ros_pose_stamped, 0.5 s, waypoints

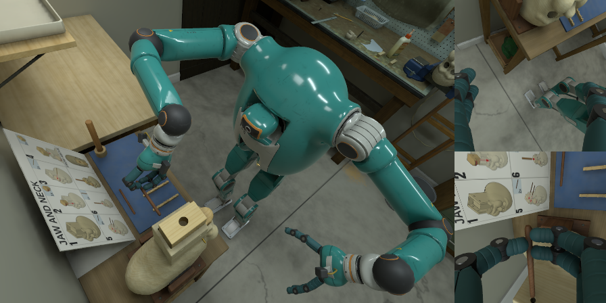R 543 -38 1002, 46 2 -89, -89 -1 -46, 1, tips 0 -11 130, 12 8 131, -12 8 131. L 317 361 966, 26 -53 -80, -54 -77 33, 126, tips 0 75 145, 12 -74 147, -12 -74 147. Base. Camera 639 260 1620, -49 -34 -80, -75 63 20
right_pose: {position: {x: 0.5435, y: -0.0377, z: 1.0023}, orientation: {x: -0.691, y: 0.682, z: -0.164, w: 0.173}}
right_gripper: {position: 0.0014}
right_thumb: {thumb_x: 0.0000, thumb_y: -0.0107, thumb_z: 0.1297}
right_index: {index_x: 0.0115, index_y: 0.0078, index_z: 0.1307}
right_middle: {middle_x: -0.0115, middle_y: 0.0078, middle_z: 0.1309}
left_pose: {position: {x: 0.3174, y: 0.3612, z: 0.9663}, orientation: {x: 0.918, y: -0.242, z: 0.206, w: 0.236}}
left_gripper: {position: 0.1261}
left_thumb: {thumb_x: 0.0000, thumb_y: 0.0751, thumb_z: 0.1454}
left_index: {index_x: 0.0115, index_y: -0.0741, index_z: 0.1465}
left_middle: {middle_x: -0.0115, middle_y: -0.0741, middle_z: 0.1465}
base: {forward: 0.0000, left: 0.0000, turn_left: 0.000}

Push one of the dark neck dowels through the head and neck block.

right_pose: {position: {x: 0.5441, y: -0.0309, z: 1.0015}, orientation: {x: -0.690, y: 0.683, z: -0.175, w: 0.167}}
right_gripper: {position: 0.0000}
right_thumb: {thumb_x: 0.0000, thumb_y: -0.0032, thumb_z: 0.1252}
right_index: {index_x: 0.0115, index_y: 0.0016, index_z: 0.1273}
right_middle: {middle_x: -0.0115, middle_y: 0.0021, middle_z: 0.1276}
left_pose: {position: {x: 0.3172, y: 0.3612, z: 0.9661}, orientation: {x: 0.918, y: -0.242, z: 0.206, w: 0.237}}
base: {forward: -0.0001, left: -0.0002, turn_left: 0.000}
